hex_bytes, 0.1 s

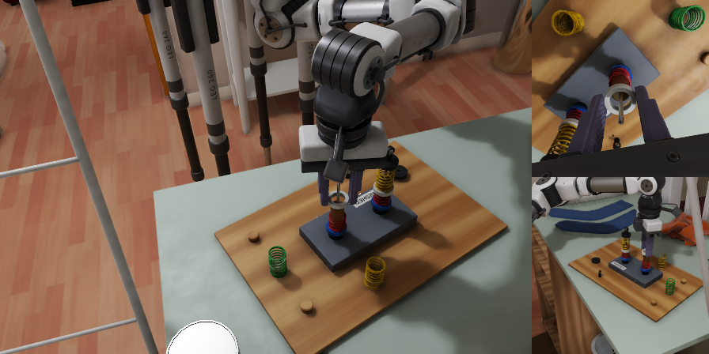R 71 500 452, -1 100 0, -100 -1 -1, 31. Base. Camera 624, -5 71 71, 100 8 0

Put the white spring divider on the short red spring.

8007FD865800800800C02800800800
